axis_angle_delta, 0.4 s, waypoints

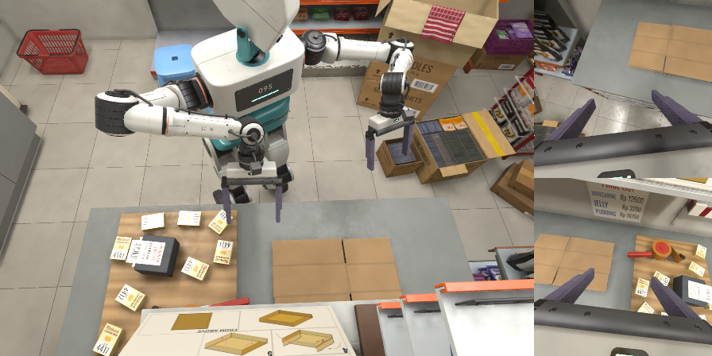R 471 -218 285, 52 -27 -81, -46 -89 0, 128. L 492 278 243, 47 -4 -88, -9 -100 0, 128. Base. Camera 754 -344 1124, -40 24 -89, 49 87 1

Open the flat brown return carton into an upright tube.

right position: -0.1 0.0 0.1; rotation: -0.29 -0.19 0.94 0.4
left position: -0.1 0.0 0.1; rotation: 0.12 -0.38 0.92 0.6
base: 5.9 -0.5 -9.6
